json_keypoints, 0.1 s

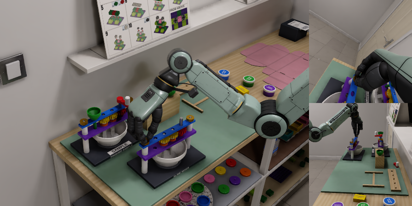R 611 272 178, 0 1 -100, 49 87 1, 6, tips 20 43 149, 31 69 150, 8 68 149, -13 48 80. Base. Camera 115 1134 1000, 39 -72 -57, -87 -49 3
{"arm": {"points": [610.8, 270.7, 297.6, 604.9, 260.2, 177.5, 617.5, 282.9, 177.7], "thumb": [19.6, 43.0, 149.1], "index": [30.6, 68.6, 150.1], "middle": [8.4, 67.5, 148.5], "ring": [-13.2, 48.5, 79.9]}, "base": [0.0, 0.0, 0.000]}

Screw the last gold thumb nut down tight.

{"arm": {"points": [610.1, 271.9, 292.5, 600.4, 263.0, 172.5, 620.9, 280.0, 172.5], "thumb": [19.8, 43.2, 149.0], "index": [30.3, 68.4, 149.9], "middle": [8.6, 71.2, 151.1], "ring": [-13.2, 48.5, 80.0]}, "base": [0.1, 0.0, 0.000]}
